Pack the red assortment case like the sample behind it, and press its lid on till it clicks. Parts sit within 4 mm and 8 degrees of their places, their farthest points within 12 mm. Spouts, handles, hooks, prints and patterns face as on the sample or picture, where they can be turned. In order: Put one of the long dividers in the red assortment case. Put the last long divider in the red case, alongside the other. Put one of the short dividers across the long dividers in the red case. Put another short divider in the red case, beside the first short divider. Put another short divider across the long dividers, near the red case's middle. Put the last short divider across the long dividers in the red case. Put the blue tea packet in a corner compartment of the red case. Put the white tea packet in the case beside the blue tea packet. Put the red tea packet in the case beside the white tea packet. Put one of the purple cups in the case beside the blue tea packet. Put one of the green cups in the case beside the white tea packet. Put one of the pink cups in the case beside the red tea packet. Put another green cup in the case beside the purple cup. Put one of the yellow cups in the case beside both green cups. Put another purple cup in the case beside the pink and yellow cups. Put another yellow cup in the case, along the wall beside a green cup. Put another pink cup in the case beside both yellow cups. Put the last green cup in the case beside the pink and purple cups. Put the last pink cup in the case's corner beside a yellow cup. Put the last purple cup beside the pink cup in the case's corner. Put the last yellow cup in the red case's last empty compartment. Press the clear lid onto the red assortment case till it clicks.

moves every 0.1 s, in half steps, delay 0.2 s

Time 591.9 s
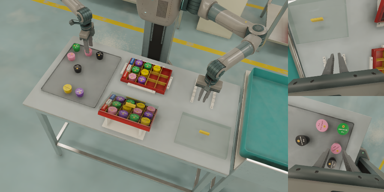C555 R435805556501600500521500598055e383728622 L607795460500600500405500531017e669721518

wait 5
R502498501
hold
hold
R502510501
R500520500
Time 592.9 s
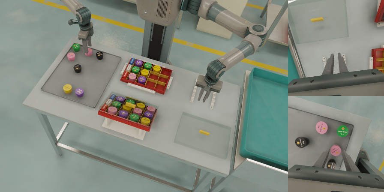C555 R434806556500600500521500598055e382728624 L607795460500600500405500531017e669721518

R500526500
R499524502
R500516503
hold
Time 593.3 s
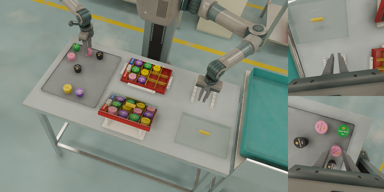C555 R434808556500600500520500598055e382729623 L607795460500600500405500531017e669721518

hold
hold
R499498502500500500497
R499498502500500500496
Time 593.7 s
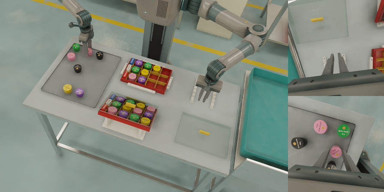C555 R434810556500600500521500598055e382730623 L607795460500600500405500531017e669721518

R499498502500500500497
R502498501
R502498501500500500497
hold
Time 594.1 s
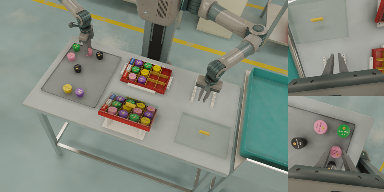C555 R433810556500600500520500598049e382730623 L607795460500600500405500531017e669721518

R500498503500500500497
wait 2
R502492501
R502480501e502486494
R507454498500506500500e502474494
